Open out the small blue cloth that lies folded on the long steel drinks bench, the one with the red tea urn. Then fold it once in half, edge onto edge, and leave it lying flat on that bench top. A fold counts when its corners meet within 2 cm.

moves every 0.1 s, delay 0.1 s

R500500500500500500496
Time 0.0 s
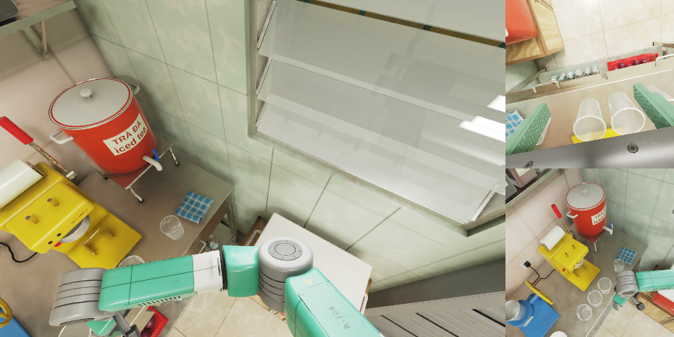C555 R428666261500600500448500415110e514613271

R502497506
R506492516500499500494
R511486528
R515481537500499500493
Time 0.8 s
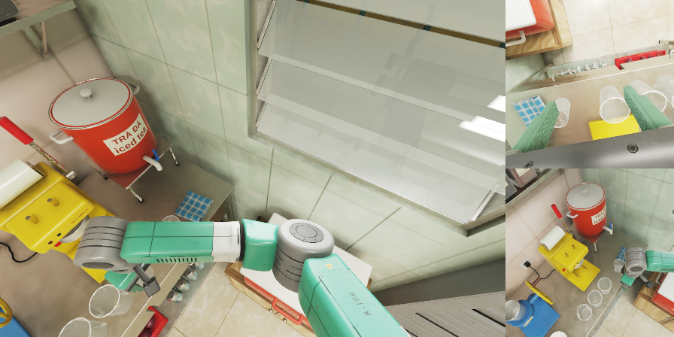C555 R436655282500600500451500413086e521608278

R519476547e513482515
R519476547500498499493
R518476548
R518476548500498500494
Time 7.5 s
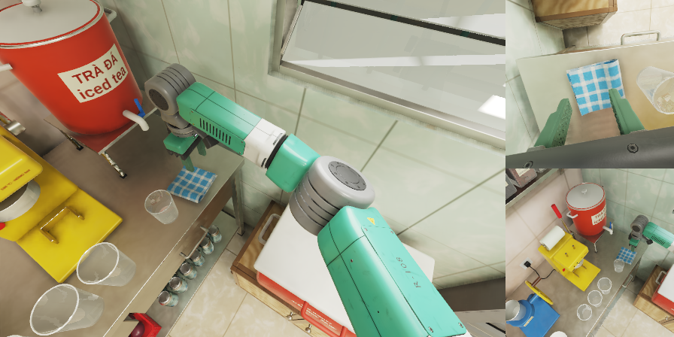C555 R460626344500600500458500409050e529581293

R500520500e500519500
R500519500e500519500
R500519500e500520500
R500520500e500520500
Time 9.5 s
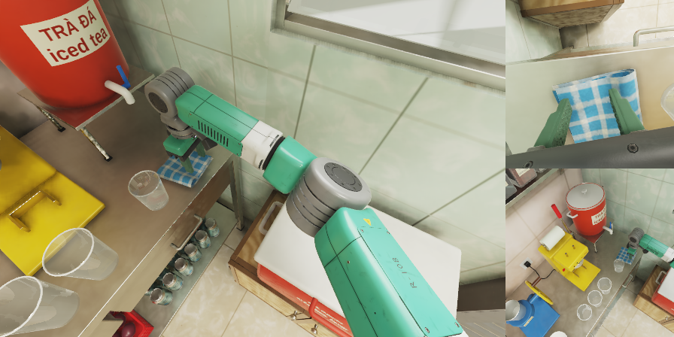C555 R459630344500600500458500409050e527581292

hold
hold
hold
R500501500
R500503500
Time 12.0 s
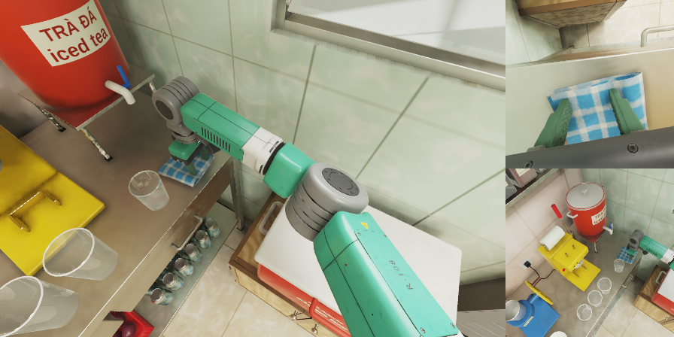C555 R462634347500600500456500410050e529583292

R525501521500505499500
R525501521500505499500
R522501519501504500500
R519501515501503500500
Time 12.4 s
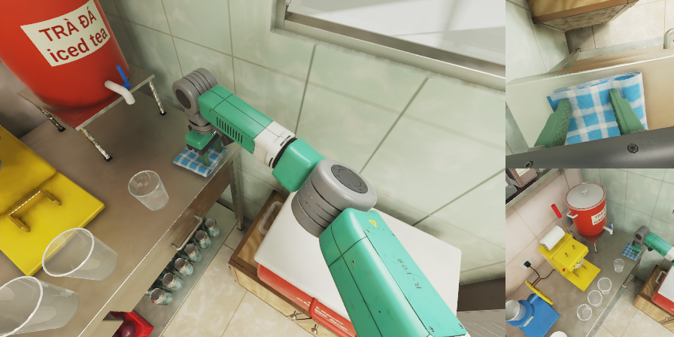C555 R470634354500600499451500413050e531582293

R512501509500502500500
hold
hold
hold
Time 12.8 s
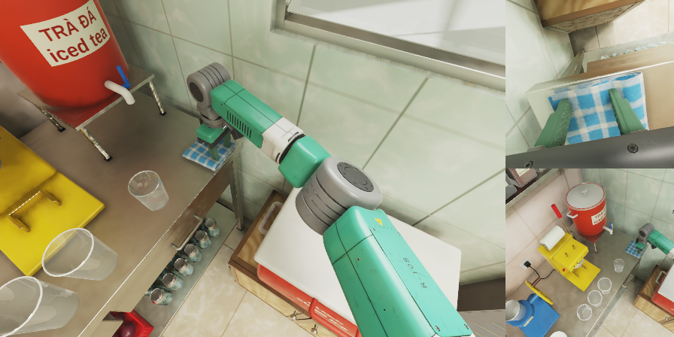C555 R475634358500600499448499414050e532581293

R499492502
R498482505501500501497
R494479517503500504500
R490483528505500507500
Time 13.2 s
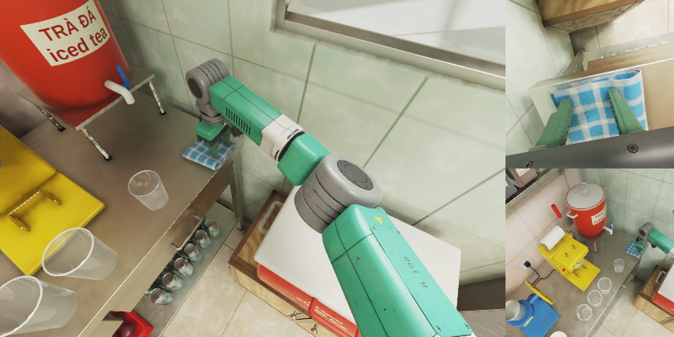C555 R475630360499600500448500414047e531578294

R489489529505500507500
R492493522504500506500
R496497512
hold
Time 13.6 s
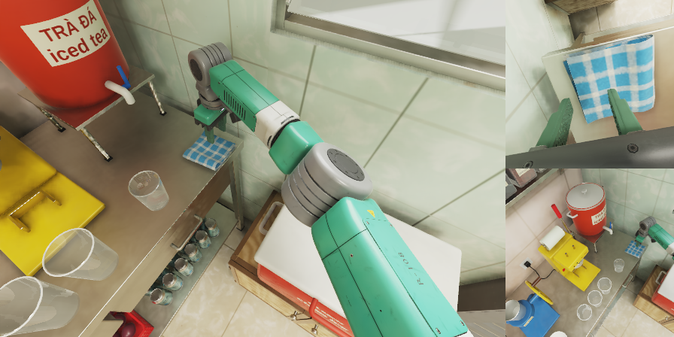C555 R471626370490599506448500414047e524572294

hold
hold
hold
R502508499499500499500
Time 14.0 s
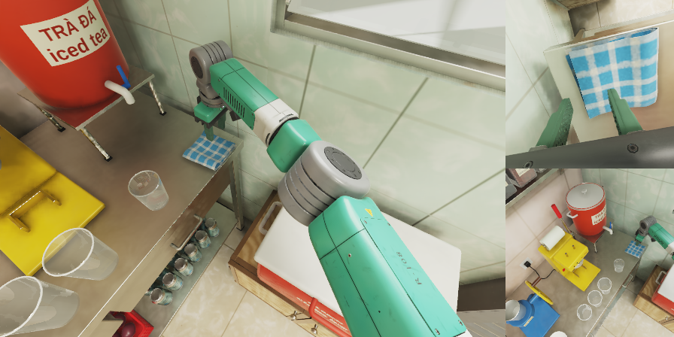C555 R471626370490599506448500414047e524572294

R503515499499500498500
R504518498499500498500
R503515498499500498500
hold
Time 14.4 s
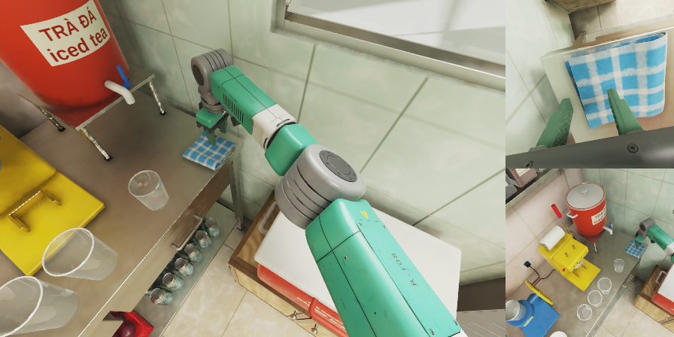C555 R472631369492600505448500414047e523574293

R500503500
hold
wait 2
R500501500
R500503500
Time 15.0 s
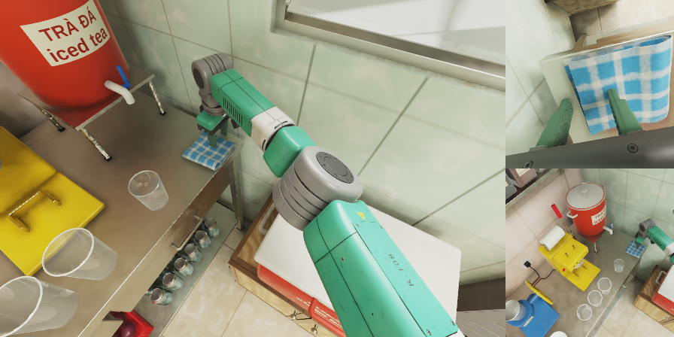C555 R473632369493600505448500414047e522574293

R500505500
R500505500
R500505500
R500505500
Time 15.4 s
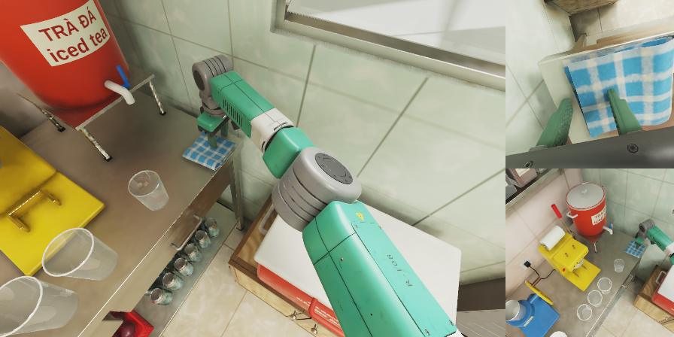C555 R473634369493600505448500414047e522575293

R500505500
R500500500
hold
hold
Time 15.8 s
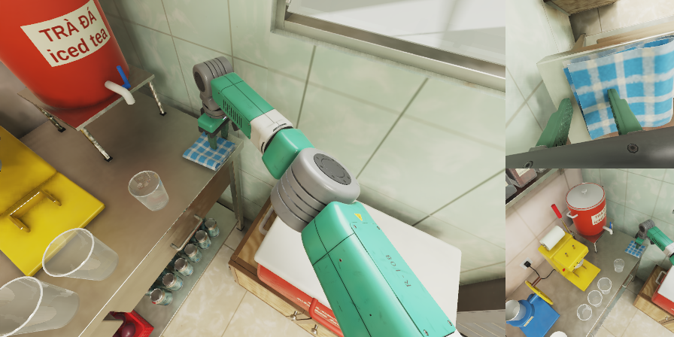C555 R473634369493600504448500414047e521575293

hold
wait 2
R501501500
R501502499500500500491
hold
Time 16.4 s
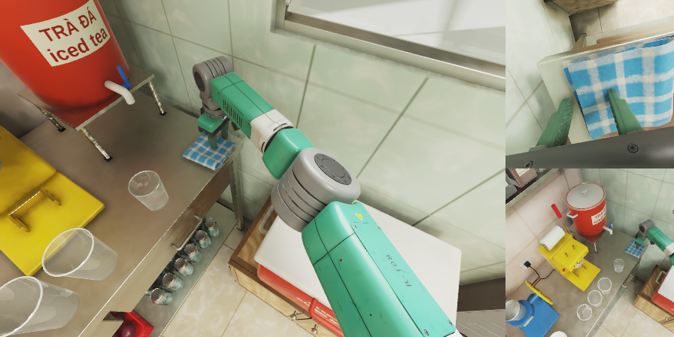C555 R473634369493600504448500414045e522575293

R500502498500500500492
R499502497
R498501496500500500492
R497501495
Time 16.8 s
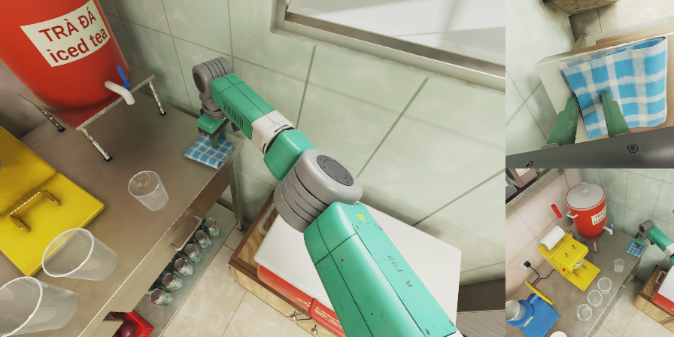C555 R472634368493600504448500414023e523576293

R498502495500500500490
R498502495500500500490
R498503495500500500494
R497503494
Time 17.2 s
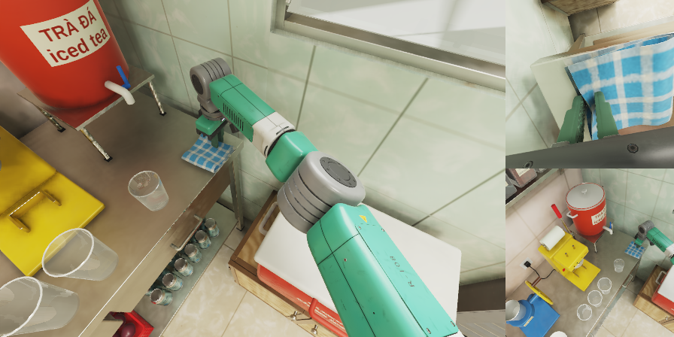C555 R471634367493600505448500414013e525577293

R497503494500500500494
R498503494500500500494
R499504495
R499502496500500500495
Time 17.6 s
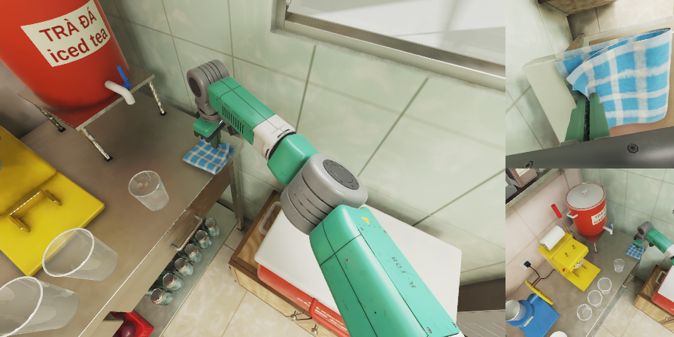C555 R470634365493600505448501414003e526579293

hold
R499503497
hold
hold
hold
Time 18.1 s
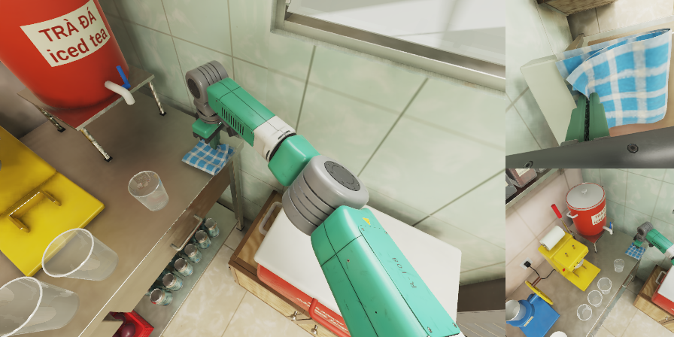C555 R470634365493600505448501414002e526579292

R499496498
R499489497
R499486497
R499487498
R499492499
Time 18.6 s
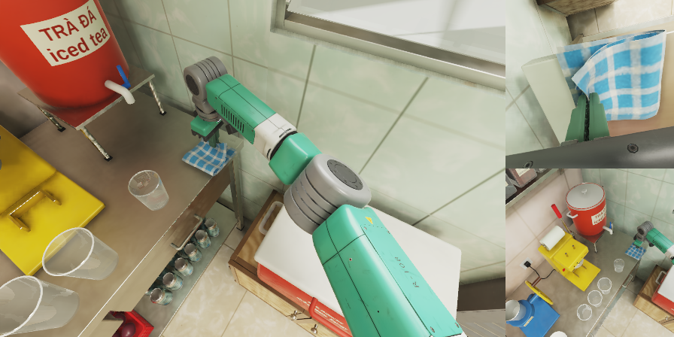C555 R469630364493600505448501414002e527578293

hold
hold
hold
R502502509505501496500
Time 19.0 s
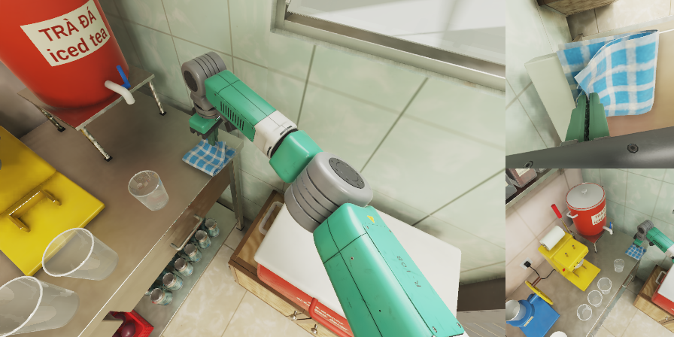C555 R469629364493600505448500414002e527578293

R505503518511501492500
R506504524515501489500
R507504525516501489500
R507504523515500490500
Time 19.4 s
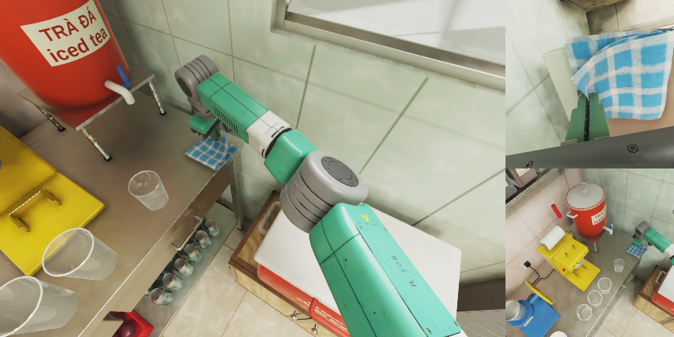C555 R472631372505597522449521417002e524577293

R506502519513500492500
R503501511508500495500
R501500504
R500500501
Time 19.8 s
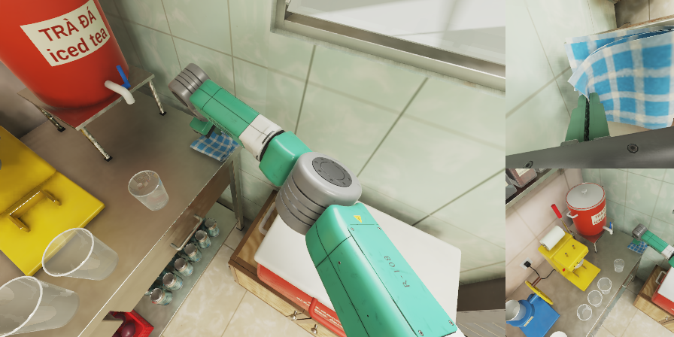C555 R473631377513593533451535420002e523577292

hold
hold
hold
R497492494496500501500
R494483487492500503500
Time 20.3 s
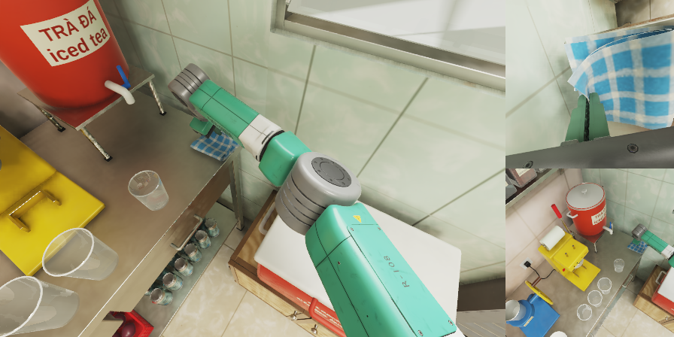C555 R473630376512594532450533420002e523576293

R490472479487500505500
R487468473483500506500
R482469465481500507500e492480501
R478479459482500507500
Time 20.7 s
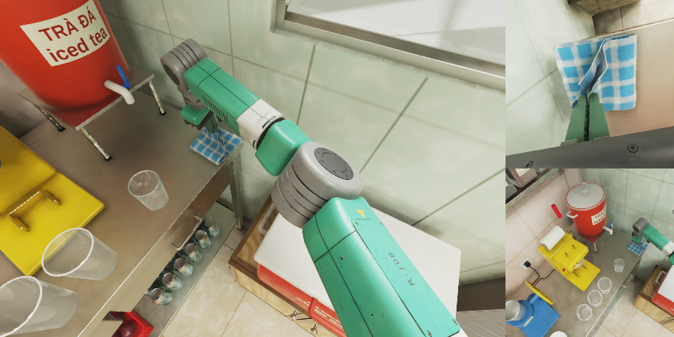C555 R469620368506599515449516416002e521572293

R478499458487500505500
R479519460
R481529464
R483529470
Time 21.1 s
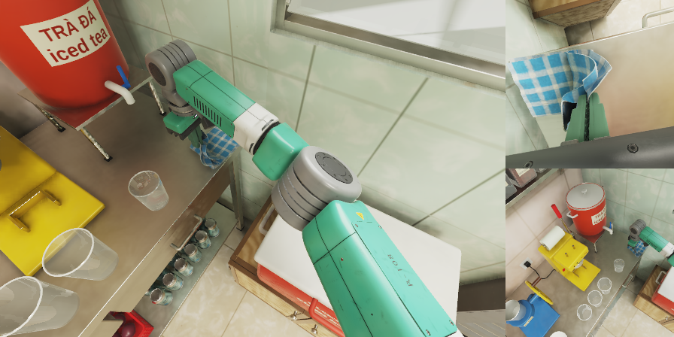C555 R459623350500600501448501414002e522577292

R488523478
R491516485499500500500
R496509492
hold
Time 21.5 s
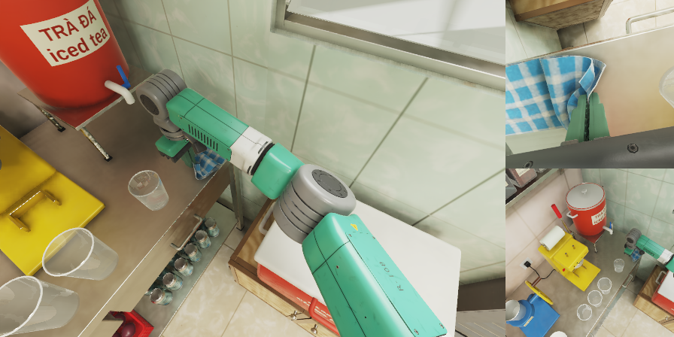C555 R455630343500600500448500414002e523583291

hold
hold
R497500495500500500518
R494499491500500500532
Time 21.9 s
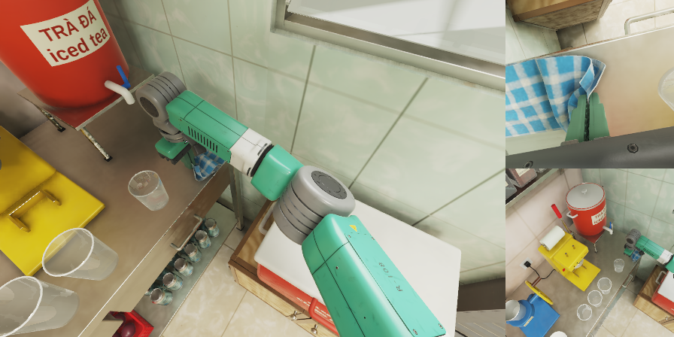C555 R455630343500600500448500414006e523584290

R493492489e501497501
R496483492500502500508
R502476494500510500500
R507476494499519500500
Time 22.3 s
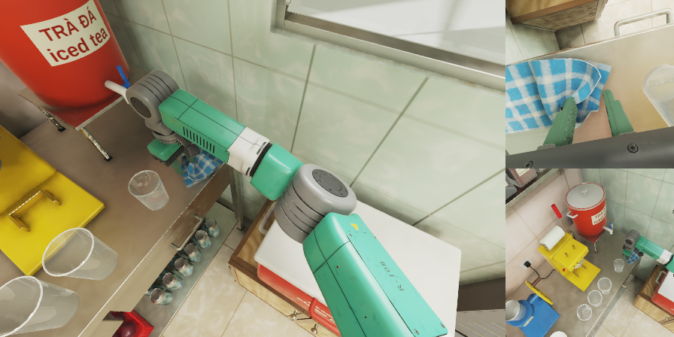C555 R453624339500600501444501417036e524582291

R510479493499526500500e513493504
R512483493500528500504e518488507
R512486494500526500500e520486507
R510489494500523500500e518485506
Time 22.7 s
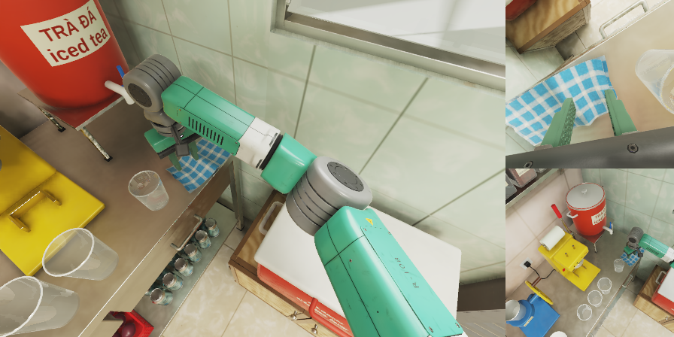C555 R458617336500600500418500443040e530579293

R507491495499518500500e514487504
R505494497499513500500e509490503
R503497499e504496501
R501499500500502500500
